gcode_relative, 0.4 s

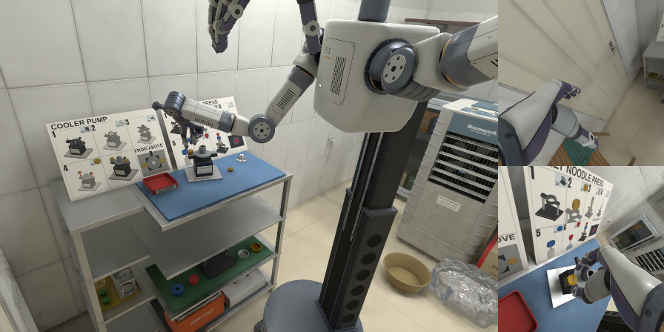R 515 -386 173, 0 0 -100, -58 -81 0, 31, tips 15 24 124, 24 70 125, 6 70 125, -10 41 66, -21 39 59. L 442 401 646, 0 0 -100, -100 0 0, 96, tips 15 12 123, 21 -106 124, 4 -106 125, -13 -107 122, -28 -104 102. Camera 548 763 676, -22 -86 -47, -97 22 6

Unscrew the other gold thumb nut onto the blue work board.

T1 G91 G1 X-1.8 Y-1.5 Z-13.9 A0.0 B0.0 C-0.5 S30.9
T2 G91 G1 X-0.1 Y-0.1 Z0.0
